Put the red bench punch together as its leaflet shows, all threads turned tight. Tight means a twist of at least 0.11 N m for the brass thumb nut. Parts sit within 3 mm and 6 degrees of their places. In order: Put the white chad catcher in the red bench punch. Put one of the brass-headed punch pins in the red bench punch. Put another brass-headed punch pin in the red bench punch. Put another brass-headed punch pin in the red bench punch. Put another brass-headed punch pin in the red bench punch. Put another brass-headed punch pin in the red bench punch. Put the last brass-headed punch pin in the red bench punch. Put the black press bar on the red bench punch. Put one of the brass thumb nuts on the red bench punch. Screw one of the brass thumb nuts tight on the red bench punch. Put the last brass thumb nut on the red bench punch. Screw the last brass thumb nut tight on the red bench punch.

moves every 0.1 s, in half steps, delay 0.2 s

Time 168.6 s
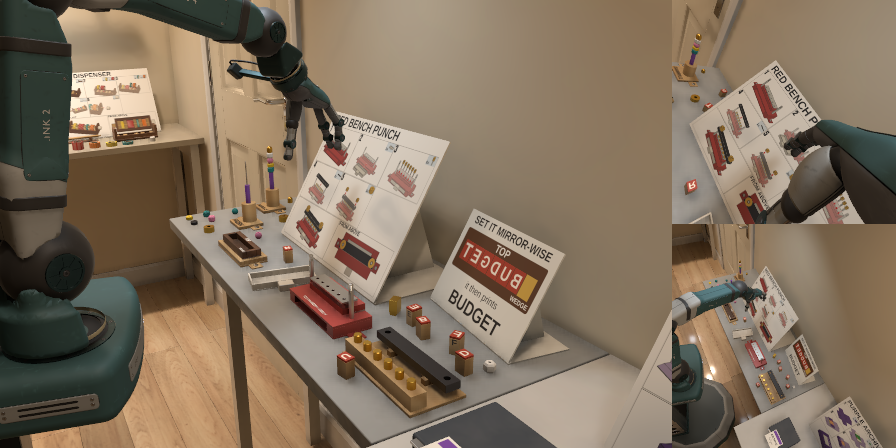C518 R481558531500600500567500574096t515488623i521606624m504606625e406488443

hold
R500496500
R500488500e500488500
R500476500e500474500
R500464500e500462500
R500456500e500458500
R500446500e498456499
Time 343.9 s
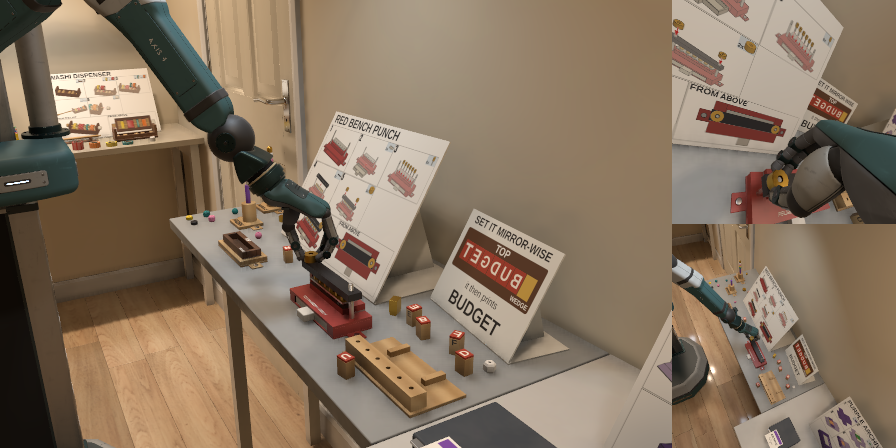C518 R480597501503600508598499480015t509531623i524560625m507563625e394477504

R497502495506508502500
hold
Rt516528489i498488495
hold
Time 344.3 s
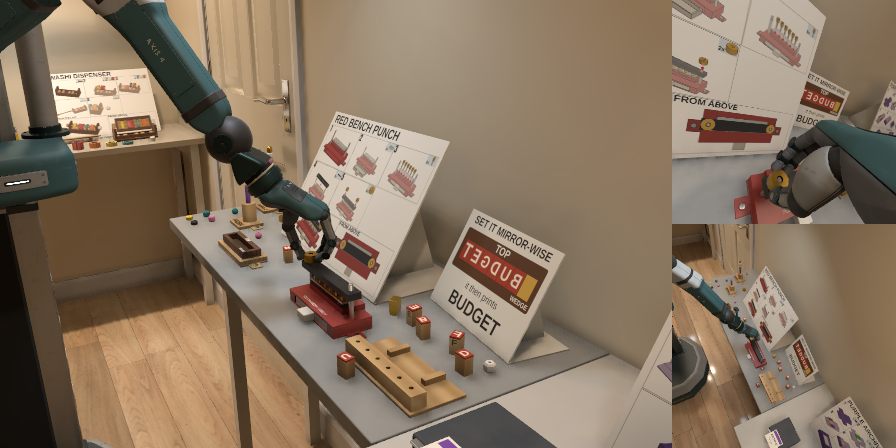C518 R480597501505599514596500471015t509531623i524560625m507563625e394477504

R497502495502502501500
R497502495504506499500t517528488i497488495
R495502495509514498500
R495502495516522496500
R494502492521528493500
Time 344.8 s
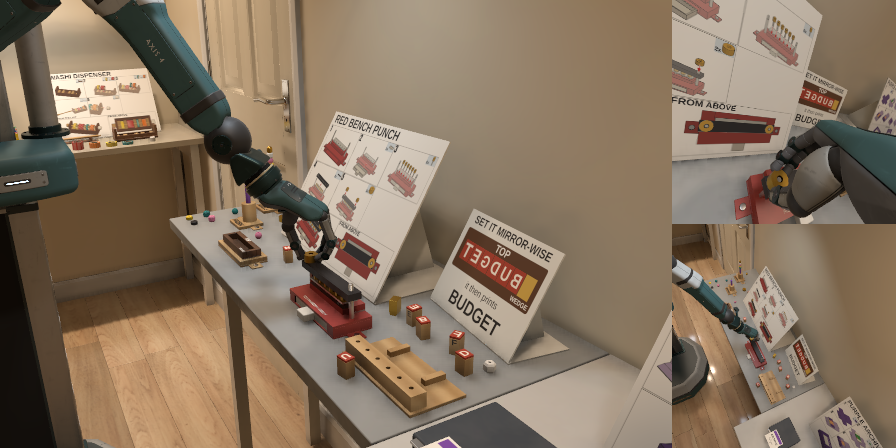C518 R480597501506599516595499468015t510531623i524559625m507563625e394477504

R494504492522530489500t517529488
R491504489524530490500t505524490m498482492
R486506492524528490500t492511496i498490496m499484494
R485506496520524489500i498489496m499485494
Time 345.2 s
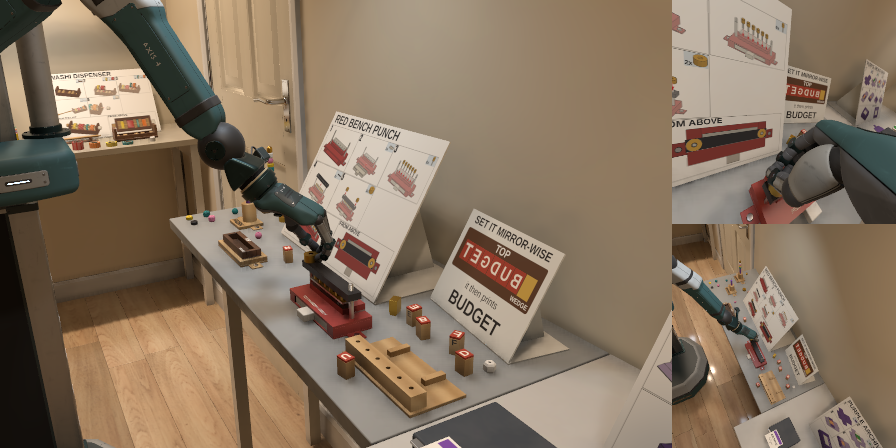C518 R481597501517595527588498452000t527549617i523557624m507561624e394477503

R486506498515518492500i498488496
R486506498511512497500t492508497i498487496m499485494
R488506499506506500500t493509496i498487495
Rm498483493
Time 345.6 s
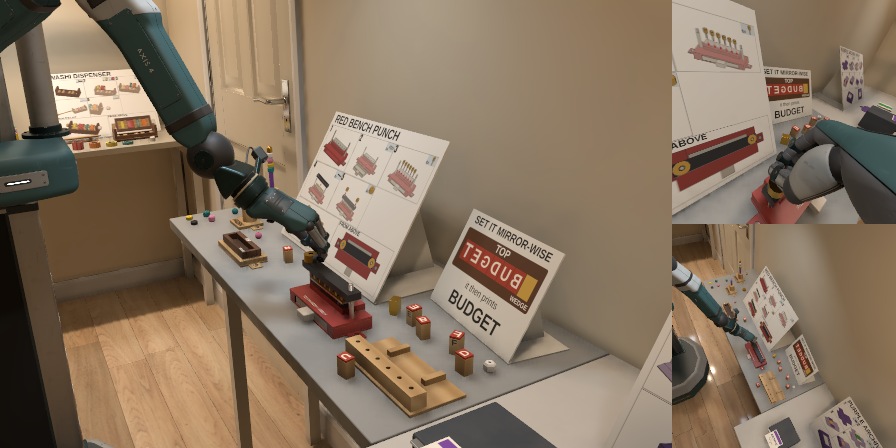C518 R480597501528589535579499439000t526550618i523557624m507560625e394477503

Rt494510496i498486495
R489508501
Ri498485494m499483492
Rt495509496i498486495m499484493
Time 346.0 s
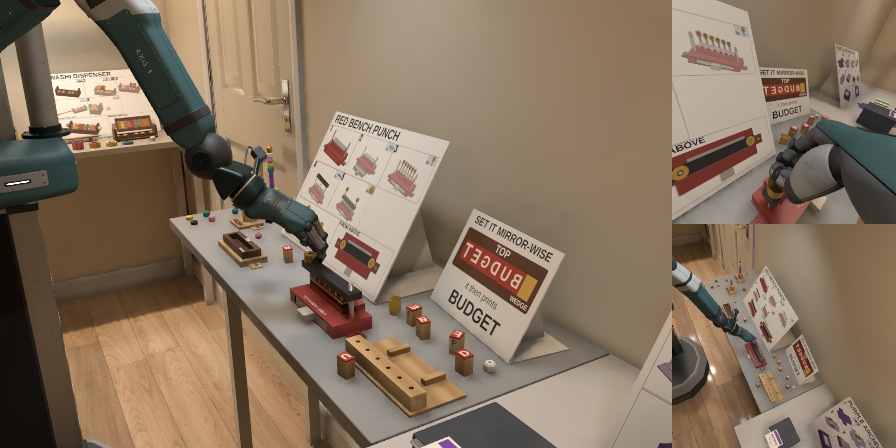C518 R480596500530588536578499438000t524551618i524557625m506559626e394477502

Rt493498500i499494497m500492496
Rt491481505i500507500m500505499
Rt491472506i501513500m501513500
Rt490469506i501513500m501513499
Rt490465506i499509500
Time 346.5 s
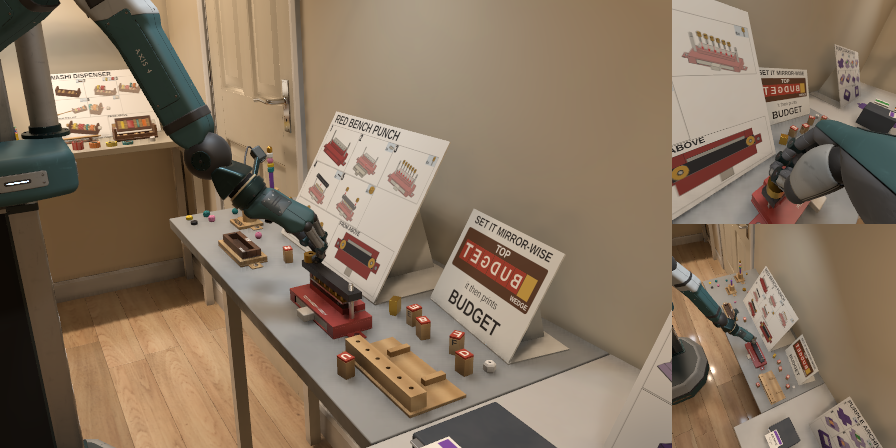C518 R480596500530588536578499438000t524550618i524559625m506560626e394477502

Rt491466505i499504500m500503500
Rt490464504
Rt490461504
Rt489458503
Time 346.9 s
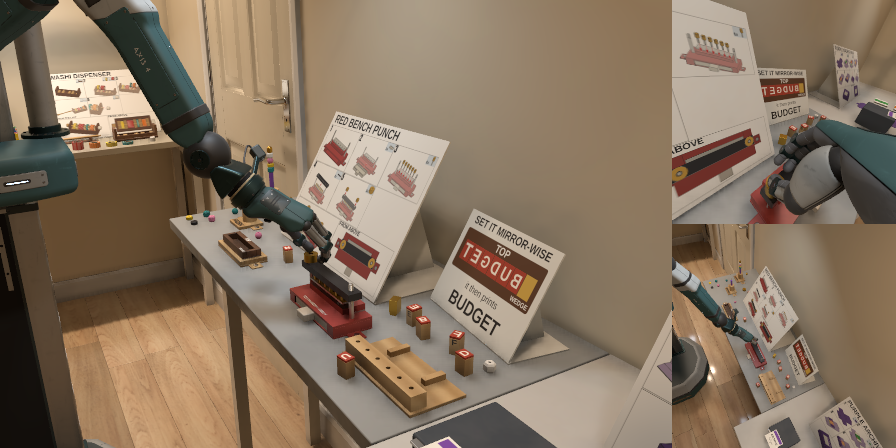C518 R480596500530588536578499437018t519539619i524571625m507573625e393477502

R488510505t490449501i500508500m500507500
R486498506t490436495i500520500m500519500
R485488508496496501500t492429486i500530500m500530500
R498474499489490495500t503480495m500527500
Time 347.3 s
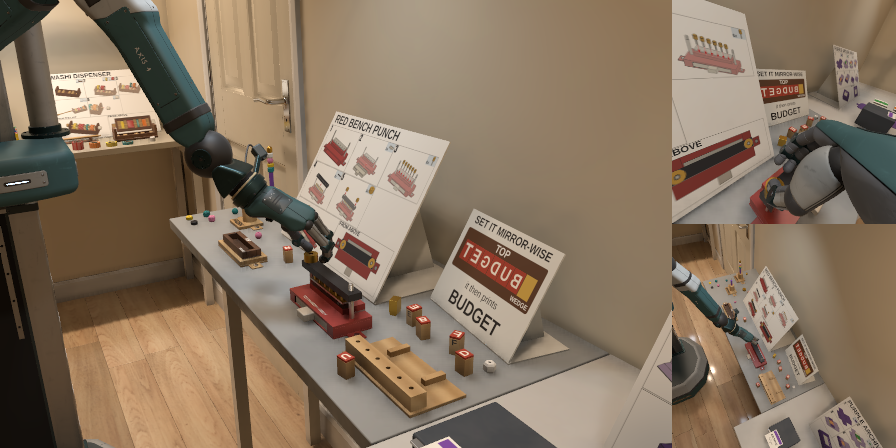C518 R481595499530588536578499437028t517530621i524573625m506574625e393476502

R497474497482484491500t506507504
R492478498476480489500t505513506i500505498
R492480500474478489500
R494480500474478491500t501506502
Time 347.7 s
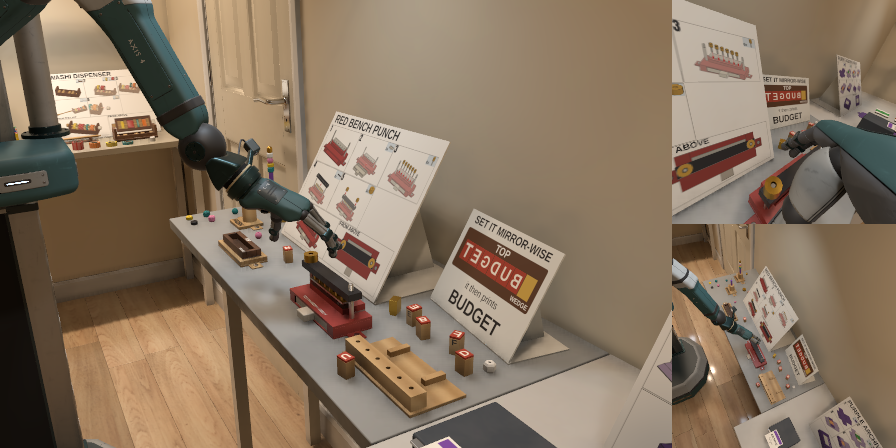C518 R478592500530590532582493443096t513476618i524603625m506605626e391473503

R492480500474480491500
R491480502472480488500
R491482502472480488500
R492482500472482490500
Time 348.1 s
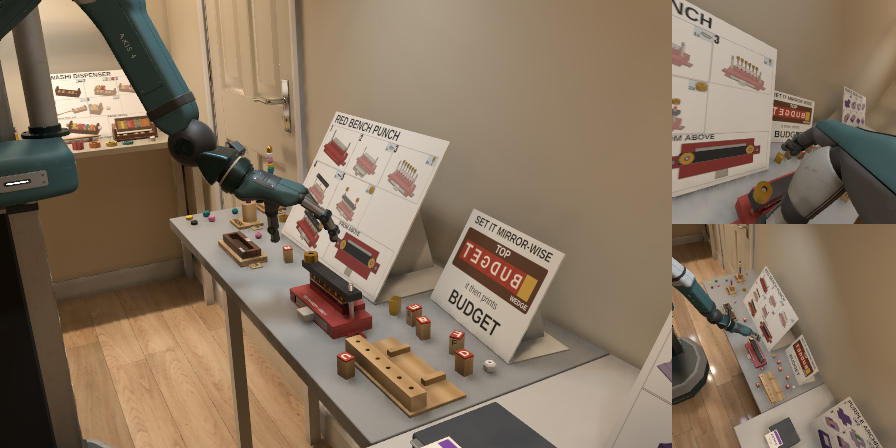C518 R477588499533593519588478458096t515488623i524602626m506606626e389471503

R492482500472482490500
R492484500474484491500
R494486500476486489500
R496490501481490493500
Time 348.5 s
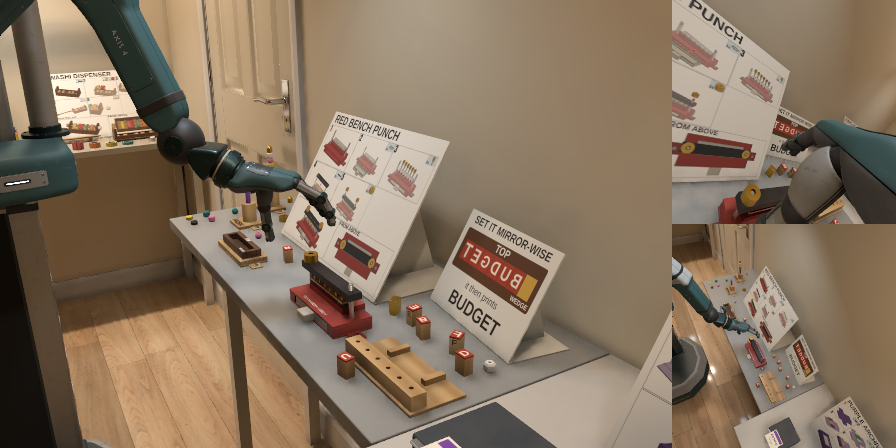C518 R475584499538592505590464477096t515488623i524602626m506606626e387468504

R498494501488494497500
R498496501494496498500
hold
hold
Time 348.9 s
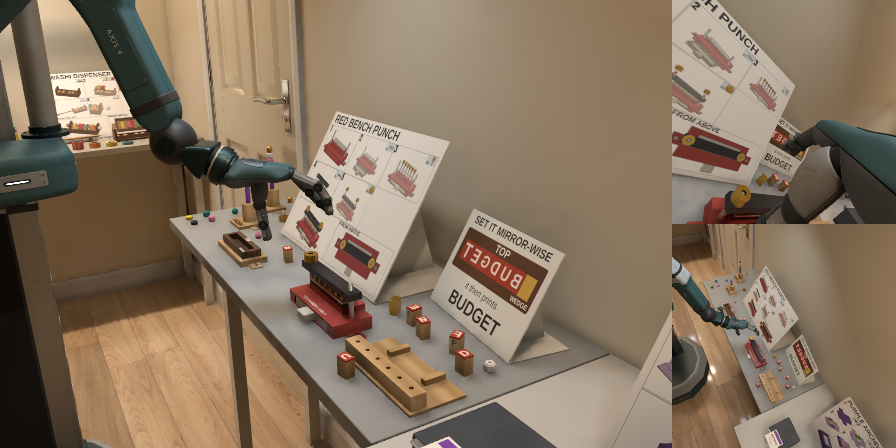C518 R475581498543590496590457489096t515488623i524602626m506606626e386468504

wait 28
Ri499504498m500496500
Ri497504498m499478496
Ri494504498m498452481
Ri493504498m499445458
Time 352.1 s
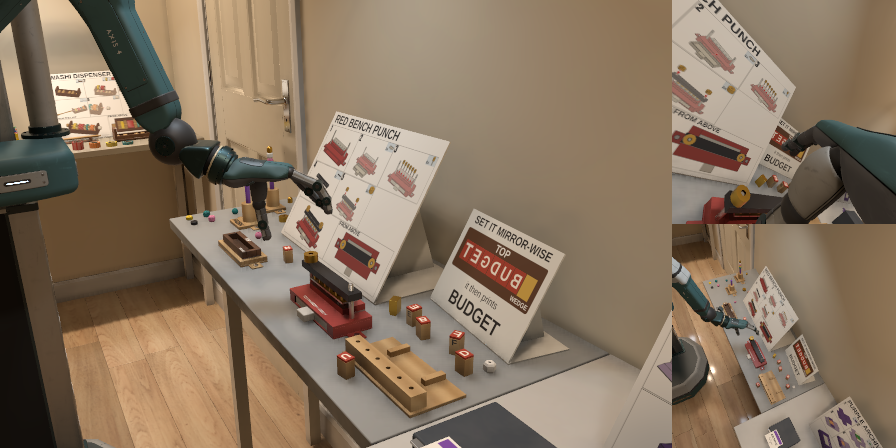C518 R474581498543590495590457490096t515488623i523602626m506604625e386468504

Rm501461455
hold
hold
Rm500499495
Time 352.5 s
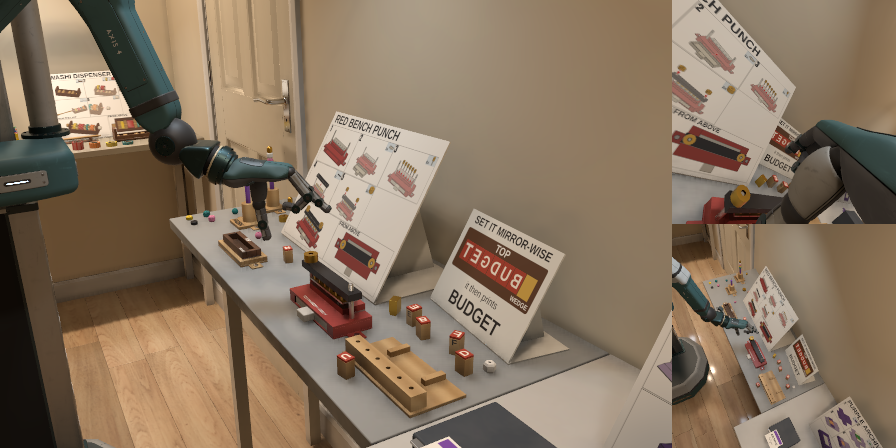C518 R474581498543590495590457490071t515488623i516602625m506545583e386468504

hold
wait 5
R499500502t500502501i499498501
R498502516501498498500t500518502i499487501
R494506536501494496500t500517502
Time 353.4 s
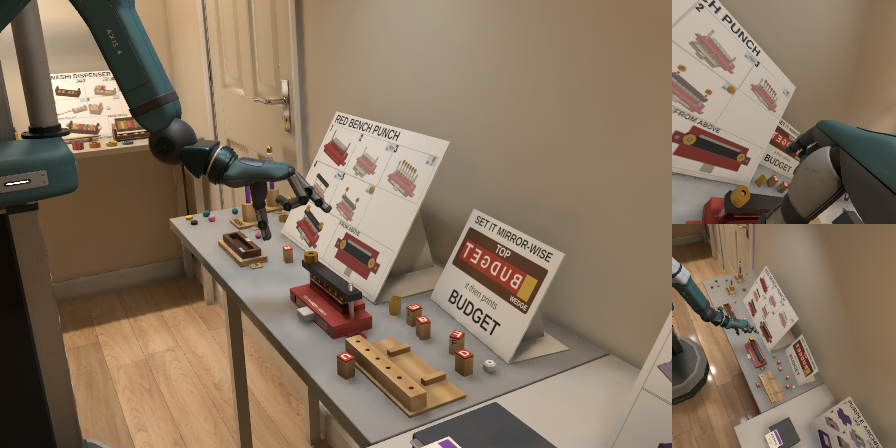C518 R474581498543590495590457490070t515488623i516603625m506543574e386468504

R491510562499488496500i500489500
R487514584500484494500t500508499i500491499
R486514598500480492500t500510499i500490499
R484516603501480490500t500511500i500489500
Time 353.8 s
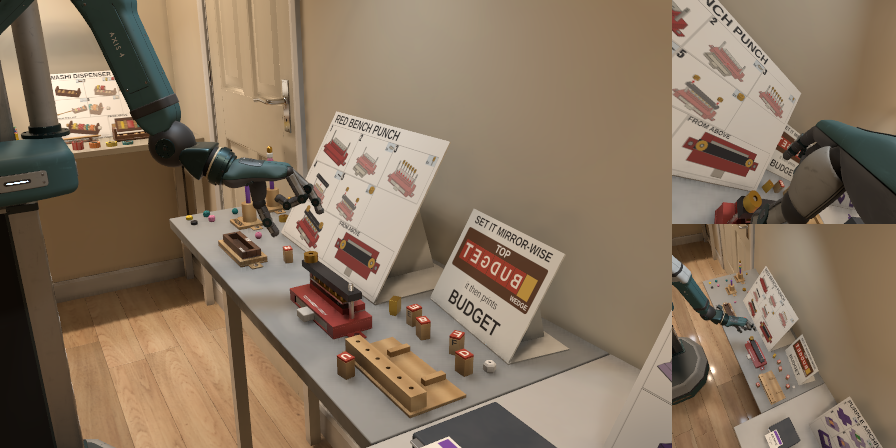C518 R473582505545589497589455494047t515504625i515590626m506543574e387468507

R481516607501478490500t500512500i500488500
R479518606500478492500t500510500i500493500
R477516606502478492500t500508500i500495500
R475518607503478490500t500500499i500496500
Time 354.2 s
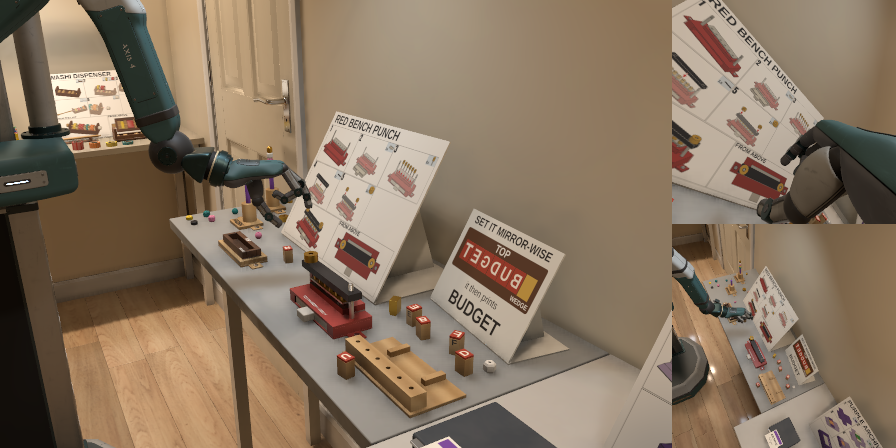C518 R470585526551586504586449506030t515515625i515577625m506543574e390472516

R475516607503478490500t501509498i502486497m500500498
R473518607503478490500t500503499i500496499m500501500
R469516604504478493500t501514497i501488497m500500498
R466516603504478493500t499500501i499501501m500500501
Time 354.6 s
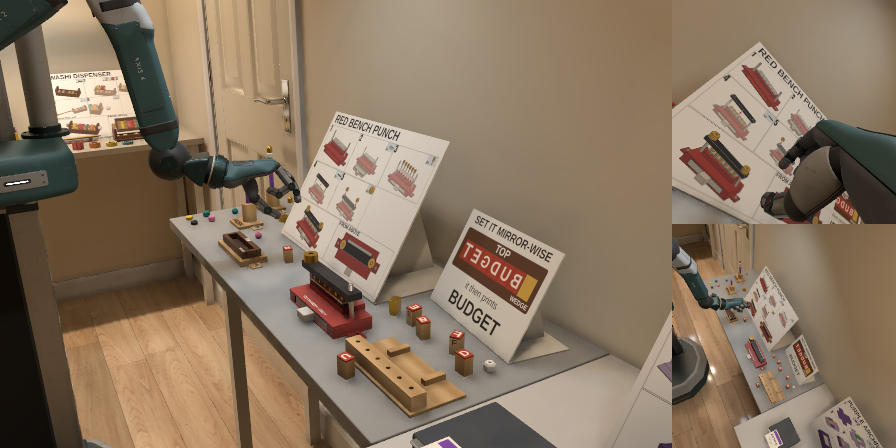C518 R466589547555583512581444519019t515522624i516569625m506543574e392476526

R464516602505478491500t500507499i501492499m500500498
R463518604505478491500t499493502i499508502m500500502
R461518603505478491500
R458516600504478493500
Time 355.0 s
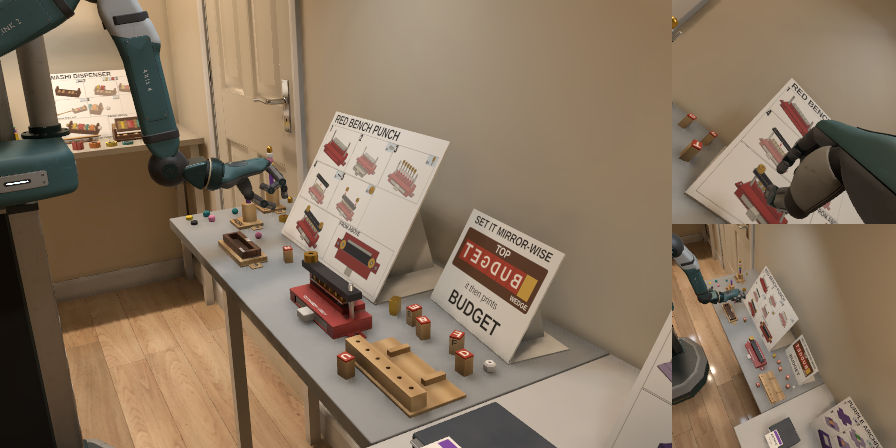C518 R459592568557579522574439529009t516529623i516563624m506543573e392482538

R459514595504480493500
R462514587504482493500
R471512567504486495500t500499500
R479508546503490497500
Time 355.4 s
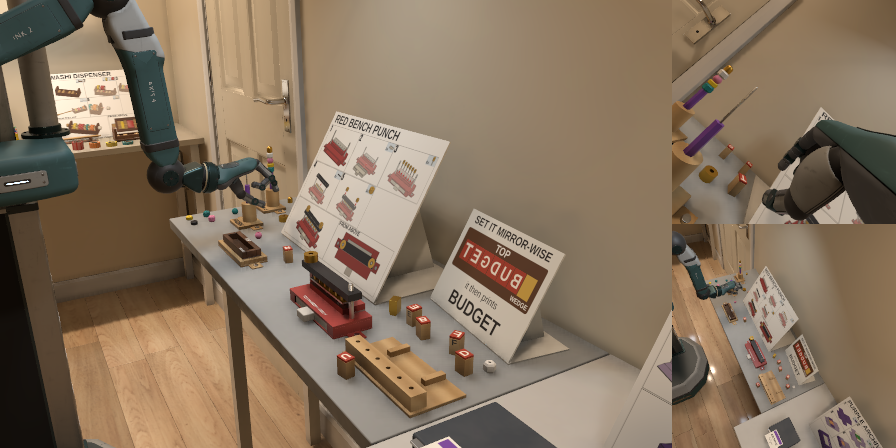C518 R452595588557575533565434538017t515524624i515570625m506543574e391488549

R489504524
R495500511
hold
hold
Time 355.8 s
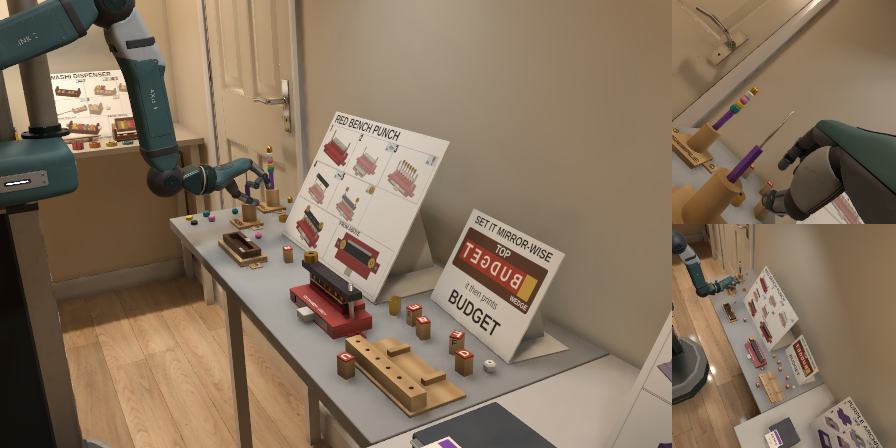C518 R447597599557573538560432541018t515524624i515570625m506543574e389491555

hold
B507500506
B520500516
B534501528
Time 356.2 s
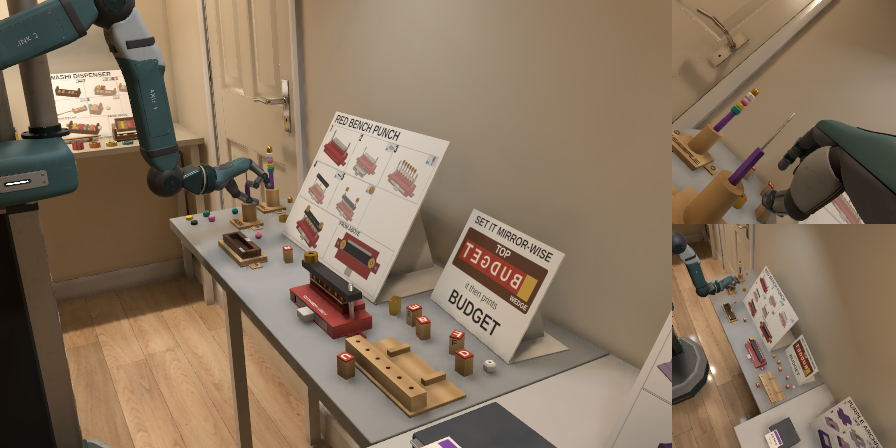C518 R447597599557573538560432541018t515523624i515570625m506543574e389491555

R501500496 B546502538
B556502546
B562503550
R500500500 B566503553
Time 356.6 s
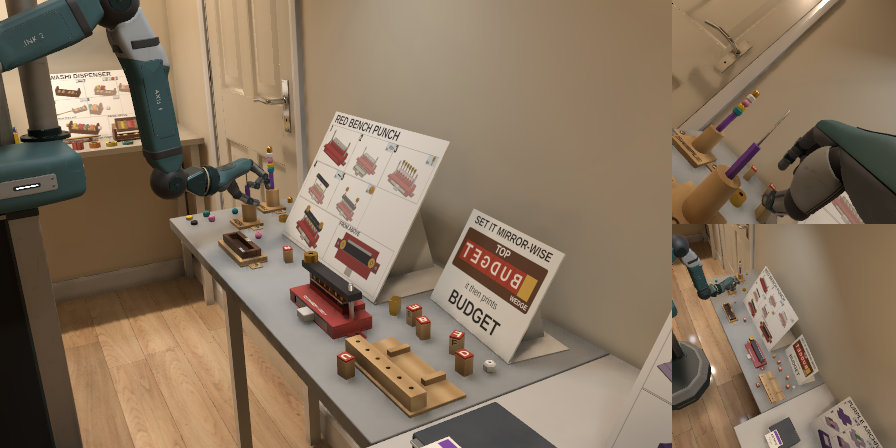C518 R448597597553573543556432546018t515523624i515570625m506543574e393491549

B564503552
B560503548
R500500500500500500500 B551502542
B540501531
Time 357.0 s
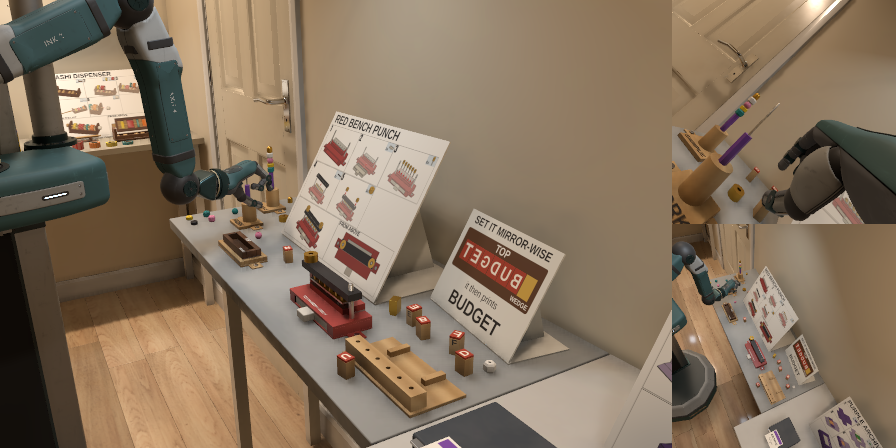C518 R449597594546573551549432554018t515523624i515570625m506543574e402491538

B527501521
B513500511
R500498500
hold
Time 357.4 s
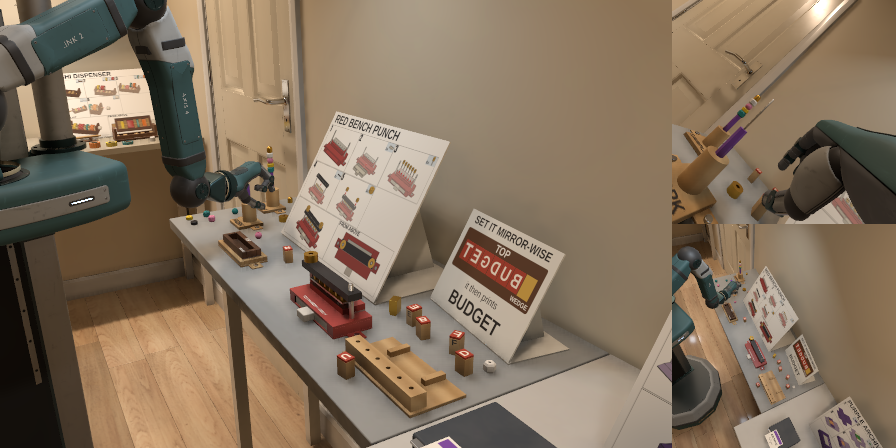C518 R451597591541573555544432558018t515523624i515570625m506543574e409491531

hold
hold
hold
R498500499
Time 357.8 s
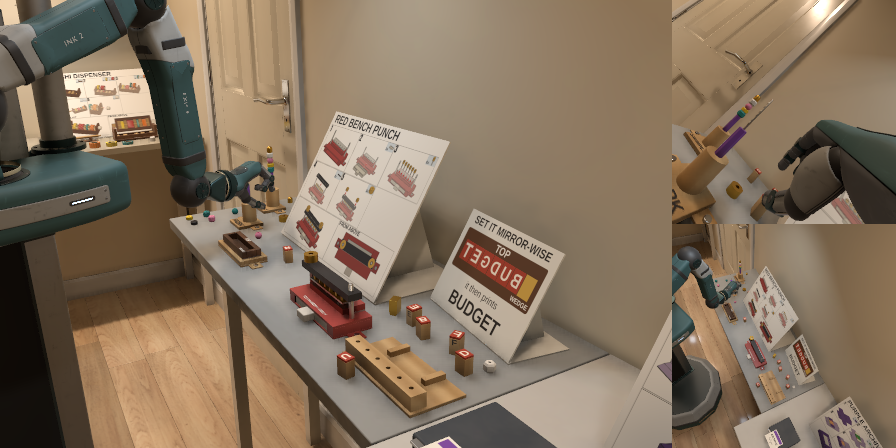C518 R451597591542573554544432558018t515523624i515570625m506543574e410491531

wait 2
R500500500
hold
R501500503497500501500
R503500507493500503500
R506502513487498506500
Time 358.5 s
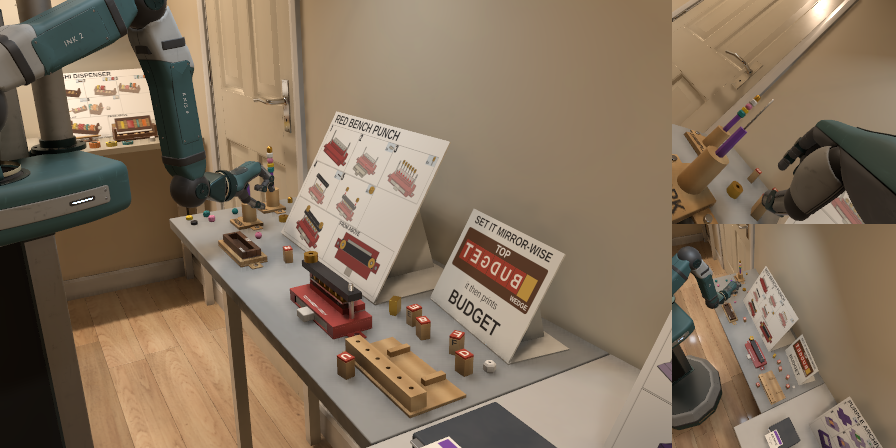C518 R451597591542573554544432558018t515523624i515570625m506543574e410491531

R510504521479498510500
R513504528472496513500
R513502531468496515500
R512504532467494514500
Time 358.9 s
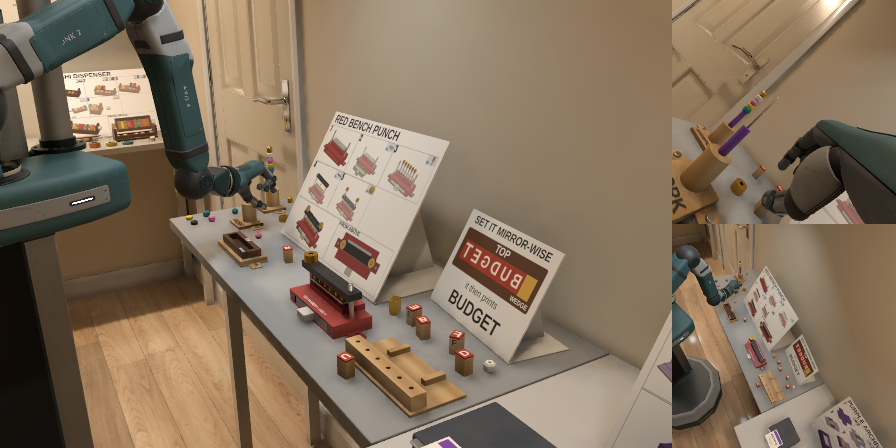C518 R452598594538579548546439564018t515523624i515570625m506543574e409488530

R514504533467494514500
R515504532468494515500
R515504532468494515500
R514506533468494515500
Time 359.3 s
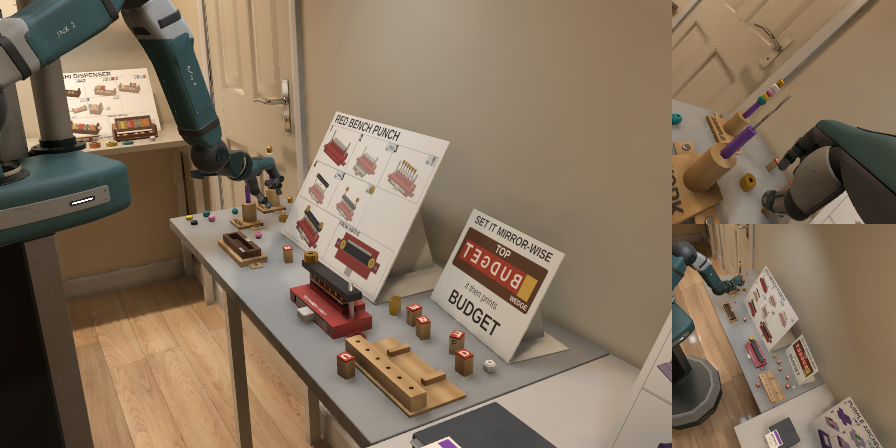C518 R455600600528591530548460578018t515523624i515570625m506543574e406484529

R514506533468492515500
R513512531468492515500
R511524527472494513500
R508536520481496511500
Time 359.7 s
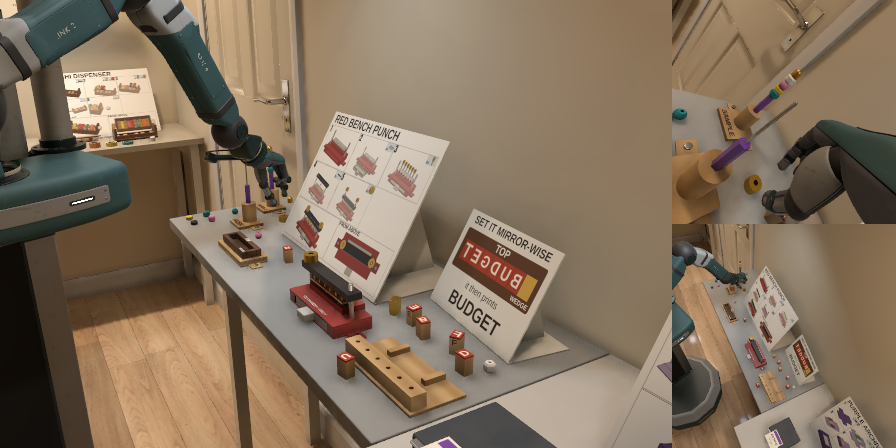C518 R457601606517598509548483586018t515523624i515570625m506543574e406485530

R505540511489498505500
R501532503
hold
hold
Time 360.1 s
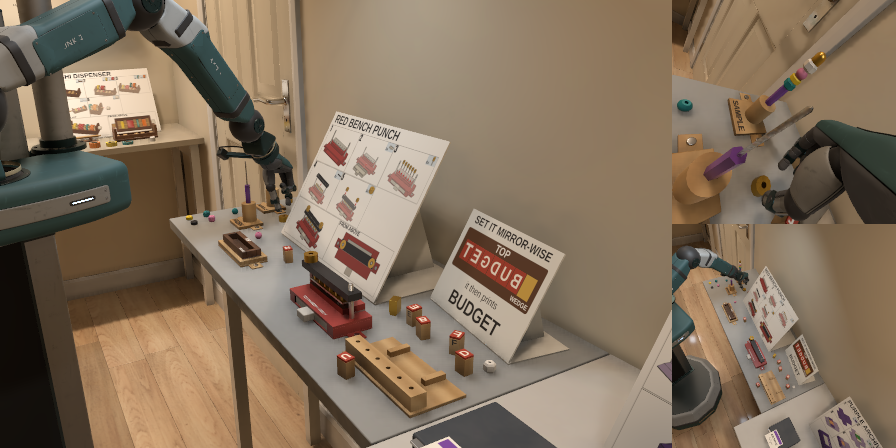C518 R459608610510599495545500589018t515523624i515570625m506543574e408493533

hold
R499510497
R499520497
R499524497
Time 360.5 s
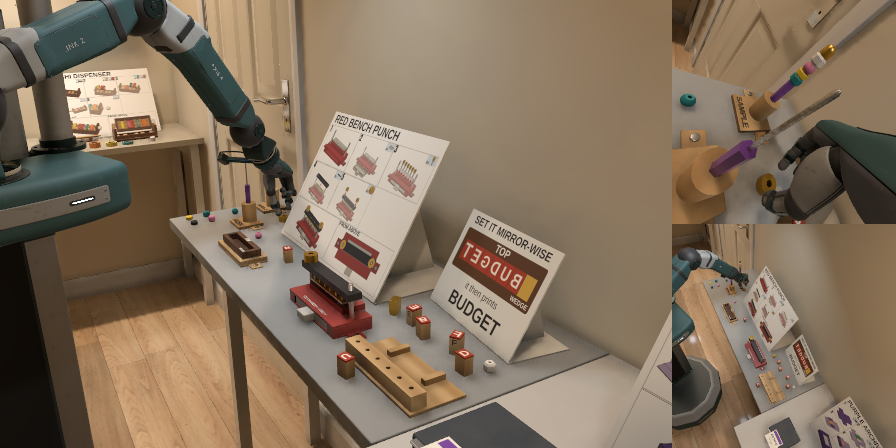C518 R459610610510599495545500589018t515523624i515570625m506543574e408495534

R500520500
R500512500
hold
hold
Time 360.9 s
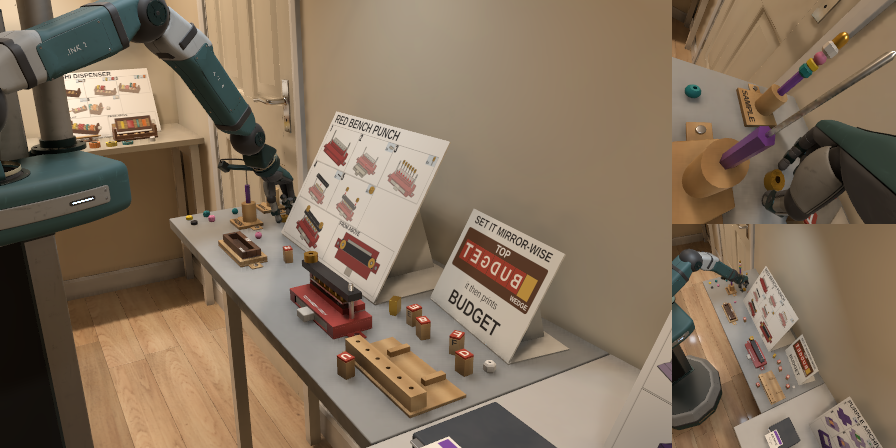C518 R459615609510599495545500589018t515523624i515570625m506543574e409498535

Rt501505500i500496500
hold
Rt500505500i500495500
Rt500504500i500495500
Rt500504500i500495500
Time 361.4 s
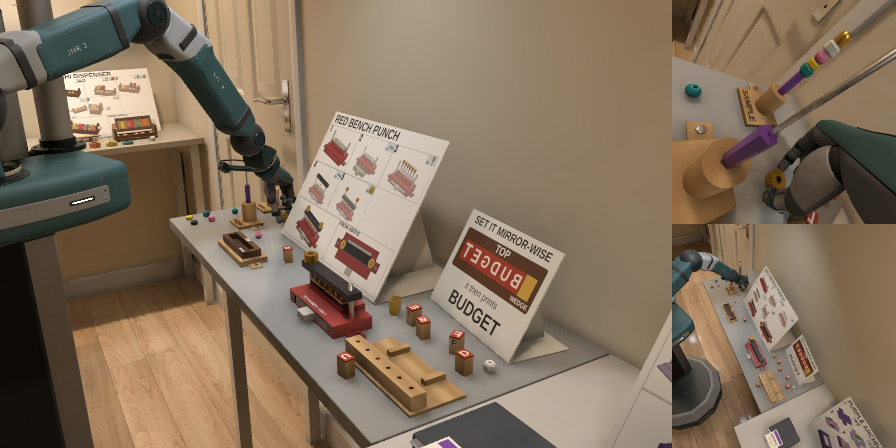C518 R459615609510599495545500589013t515527624i515568625m506543574e409498535

Rt500499500i500499500
Rt500504499i500494498m500500499
Rt501509497i502489497m500500497
Rt501513496i502486496
Ri502488496m500500497
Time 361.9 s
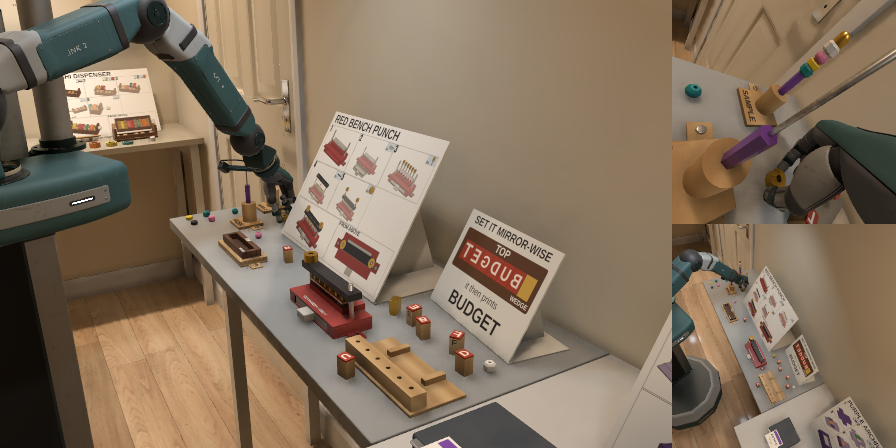C518 R459615609510599495545500589011t515528624i515565625m506543574e409498535

Rt501513497m500500497
Rm500500497
Rm500500497
R500498500
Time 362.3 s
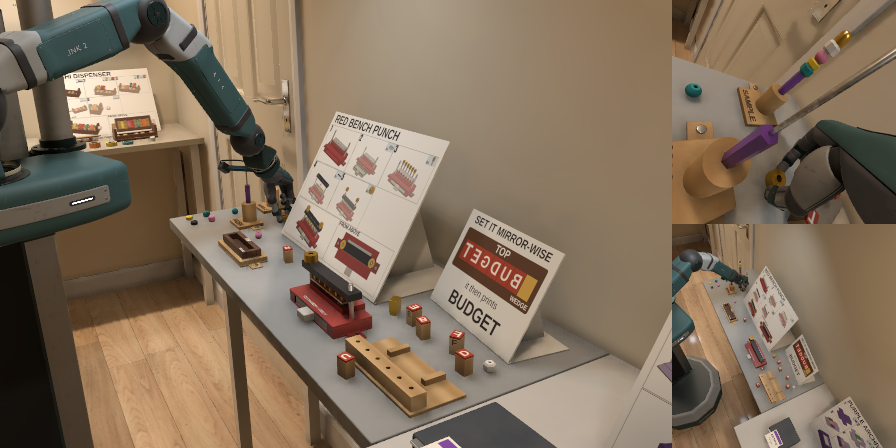C518 R459615609510599495545500589009t515530624i516564625m506543570e409498535

R500484500m500500497
R498466499501500498500
R496450492505500496500m500500497
R489442483509500494500
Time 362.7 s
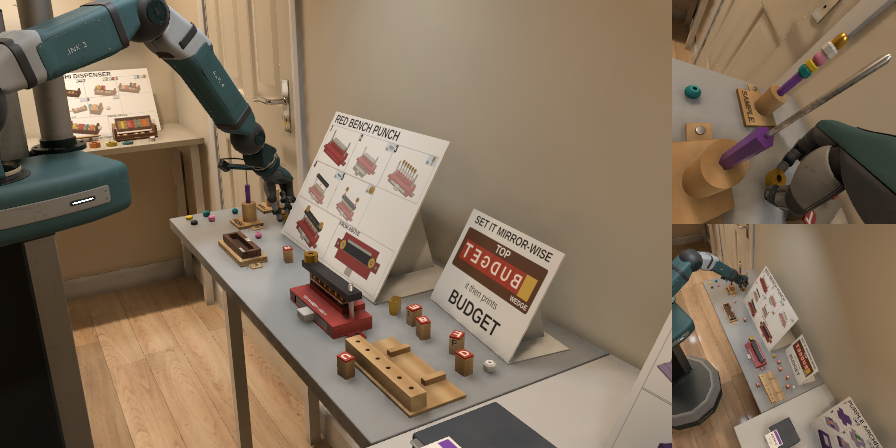C518 R459613609510599495545500589009t515530624i516564625m506543567e409497535

R481448468518500488500m500501498
R472460455524500482500
R466468446528500480500
R466470443528502480500m500501499
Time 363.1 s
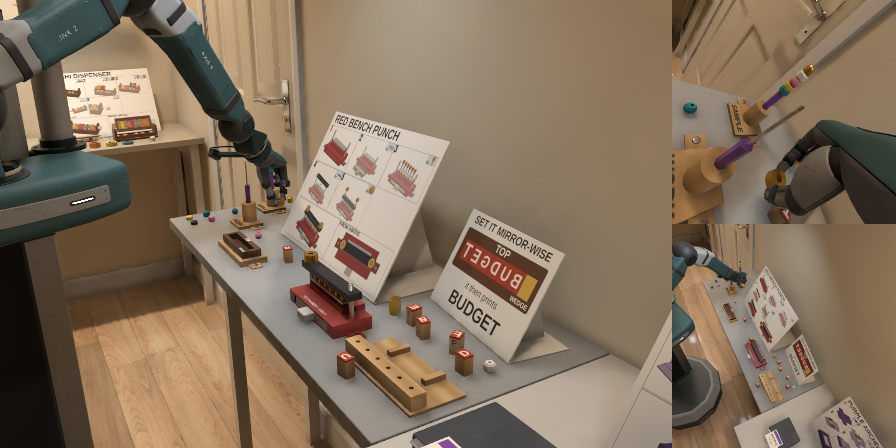C518 R456602605517598504545489589009t515530624i516564625m506544564e406486531

R470470437529502478500
R479470428529504478500
R495470415527510482500
R509472405523514484500
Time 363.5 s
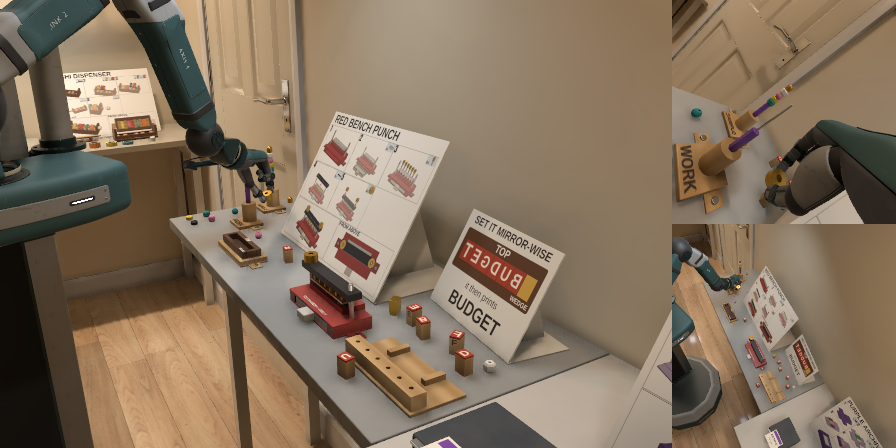C518 R450595593531592524542464584010t515530624i516564625m506545563e403477526

R525476399516516487500
R537480397509520489500
R548482400506522494500
R553482403503522495500
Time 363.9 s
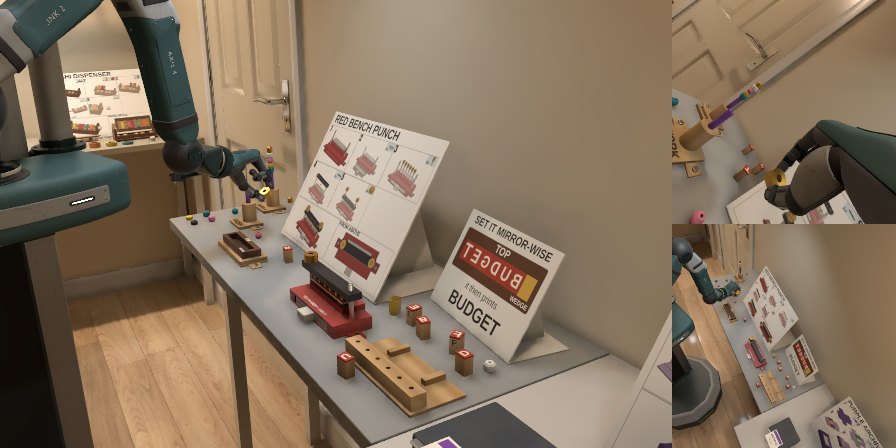C518 R453589575544584533545448573010t515530624i516564625m506545563e406474520

R554484401502524497500
R555486400501524498500
R554488401500524500500
R552488400498524499500
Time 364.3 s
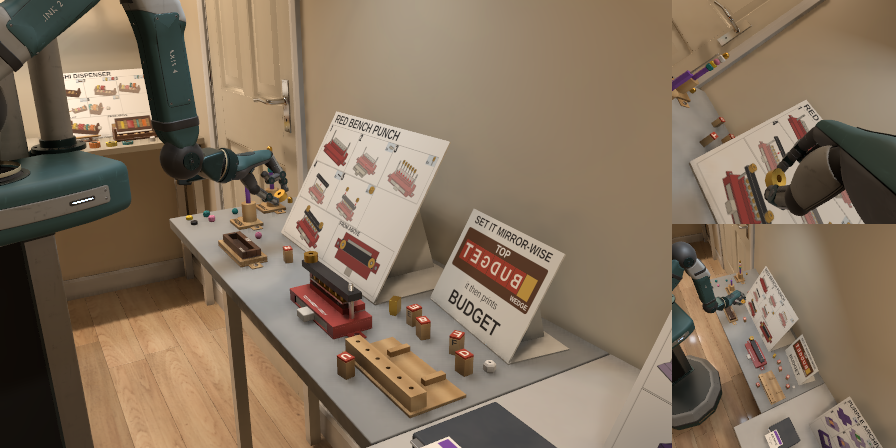C518 R463586555551582528554445563010t515530624i516564625m506545563e412471511

R550490396497526501500
R548490395498526503500
R547492397497526505500
R546494396496526507500t502513496i501489497
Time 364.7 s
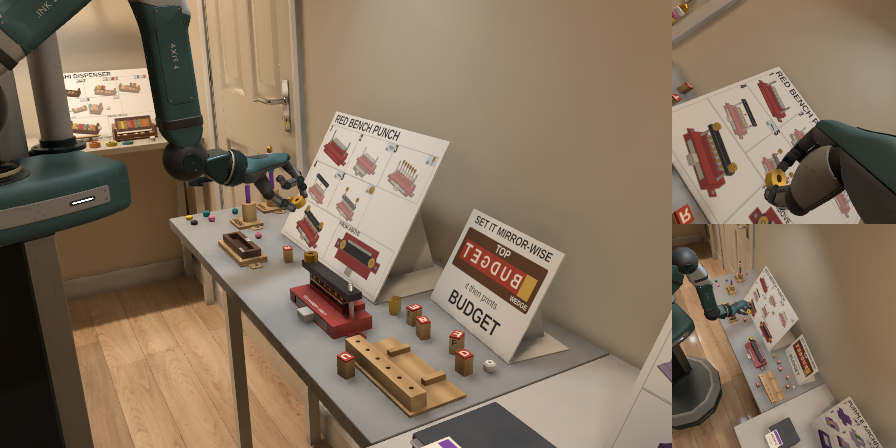C518 R473583534554582518565446553010t515530624i516564625m506545563e416468501

R544496395494526508500
R542498394495526511500
R542500394494526516500
R541502392494526520500
